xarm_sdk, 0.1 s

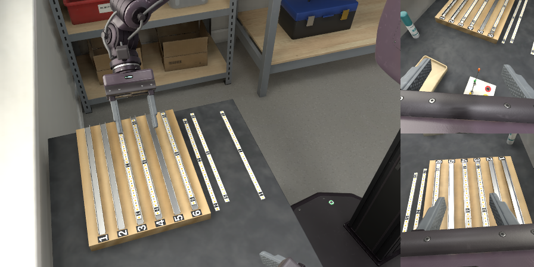R 599 -290 128, 18 78 -60, 98 -19 6, 68. L 591 132 172, 19 -78 -60, -98 -20 -5, 110. Camera 740 304 743, -30 -61 -74, -89 46 -1
right.set_servo_cartesian([599.5, -290.1, 127.8, 174.6, -52.9, 83.6])
right.set_gripper_position(522)
left.set_servo_cartesian([590.6, 131.6, 172.1, -175.0, -52.9, -82.5])
left.set_gripper_position(850)

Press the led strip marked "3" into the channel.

right.set_servo_cartesian([561.3, -302.3, 160.8, 177.6, -54.1, 81.7])
right.set_gripper_position(831)
left.set_servo_cartesian([590.7, 131.6, 171.9, -175.0, -52.9, -82.5])
